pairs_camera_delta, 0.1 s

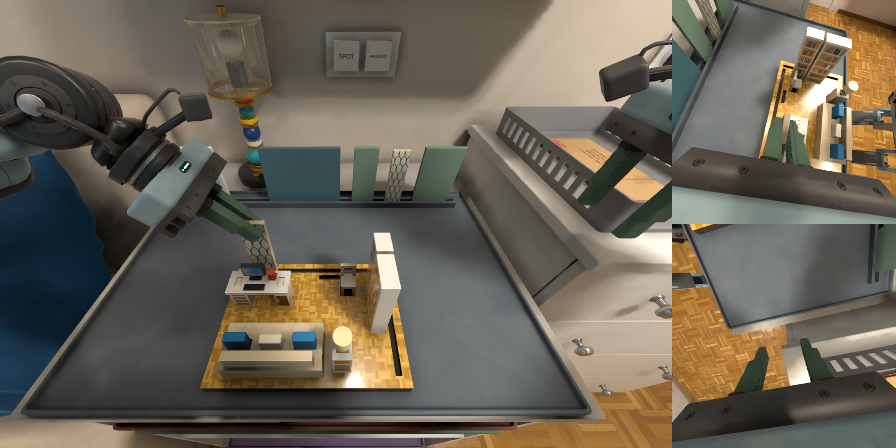R 321 -15 284, 0 71 71, 0 -71 71, 45. L -114 6 334, 64 54 54, 0 71 -71, 7. Base. Head 0 45. Camera 392, 0 -71 -71

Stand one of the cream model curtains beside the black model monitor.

L: position x=+0 y=+1 z=-1 grip=+11 | base forward=+0 left=+0 turn_left=+0.0
